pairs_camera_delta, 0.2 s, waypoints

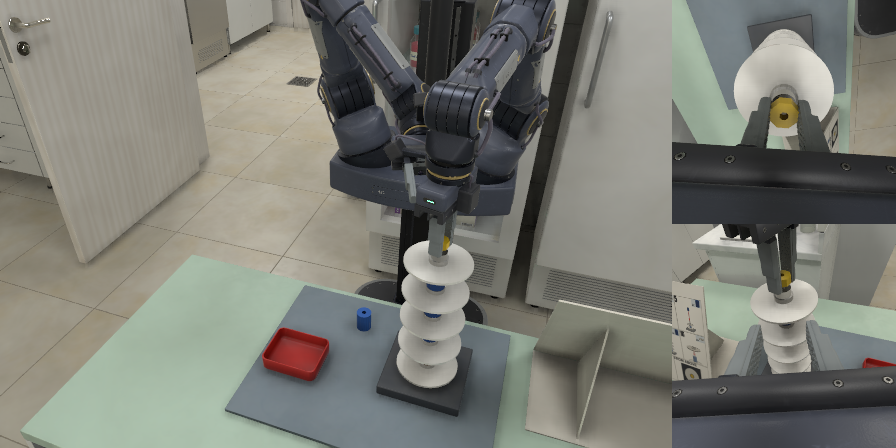R 161 -52 942, 3 83 -56, -100 3 -1, 43. L 165 30 850, 2 83 56, 58 -47 67, 25. Base. Camera 824, -2 -83 -56

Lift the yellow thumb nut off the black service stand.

R: position x=+0 y=+0 z=+0 | L: position x=-1 y=-1 z=+1 rotation rx=-0.2 ry=-23.0 rz=-15.1 grip=-25 | base forward=+0 left=+0 turn_left=+0.0
